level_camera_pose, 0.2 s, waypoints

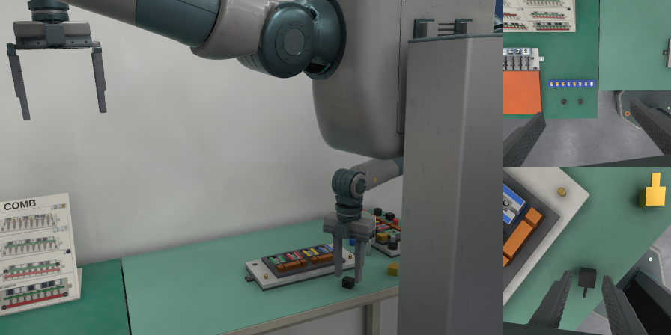R 234 571 1013, 0 100 0, 78 0 -63, 46. L -373 73 822, 0 100 0, 88 0 48, 128. Base. Camera 608, -1 25 97, 100 5 0
R559643503500600500578500437046 L407518455500600500588500548128 B500500500

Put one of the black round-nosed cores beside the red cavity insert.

R558645503500600500578500437046 L407518456500600500588500548128 B500501501
